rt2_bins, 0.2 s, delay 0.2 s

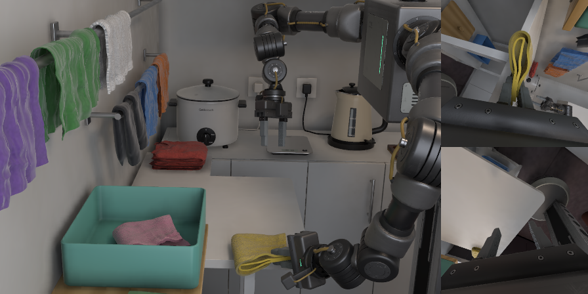R 369 -161 130, 0 31 -95, -77 -61 -19, 60. L 385 343 19, 54 -77 -34, 19 -28 94, 12. Base. Camera 497 1540 645, 2 -95 -30, -100 -2 1

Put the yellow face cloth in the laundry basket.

0 128 128 128 128 128 128 117 128 129 128 128 128 128 243 128 128 128
